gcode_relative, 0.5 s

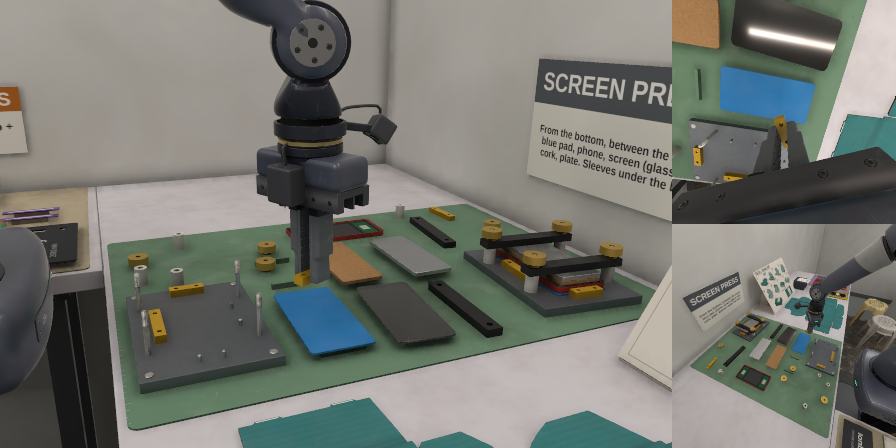R 434 -98 86, 1 0 -100, 44 -90 0, 11. Base. Camera 236 -635 320, 37 88 -31, 92 -38 1

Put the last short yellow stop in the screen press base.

G91 G1 X-96.4 Y-15.7 Z-21.7 A-0.3 B-0.2 C-22.9 S7.9
